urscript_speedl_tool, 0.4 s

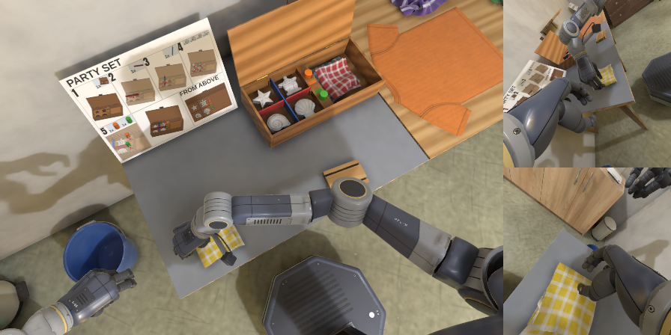R -166 905 71, 6 100 2, -89 6 -45, 32, tips 15 23 124, 23 70 125, 7 71 126, -10 40 66, -22 39 59. L -311 773 -37, 9 99 10, -69 13 -71, 29, tips 14 -25 124, 24 -69 125, 7 -69 125, -10 -40 66, -21 -39 59. Base. Camera 946, -1 95 32, 100 1 0

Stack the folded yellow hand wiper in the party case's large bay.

speedl(in_tool([0.000, 0.005, 0.050, 0.00, -0.01, -0.01]), a=5) # right
rq_move(169) # right
set_thumb([0.000, 0.000, 0.000]) # right
set_index([0.000, 0.000, 0.000]) # right
set_middle([0.000, 0.000, 0.000]) # right
set_ring([0.000, 0.000, 0.000]) # right
set_little([0.000, 0.000, 0.000]) # right
speedl(in_tool([0.000, 0.000, 0.000, 0.00, 0.00, 0.00]), a=5) # left
rq_move(178) # left
set_thumb([0.000, 0.000, 0.000]) # left
set_index([0.000, 0.000, 0.000]) # left
set_middle([0.000, 0.000, 0.000]) # left
set_ring([0.000, 0.000, 0.000]) # left
set_little([0.000, 0.000, 0.000]) # left
set_base([0.000, 0.000, 0.000])
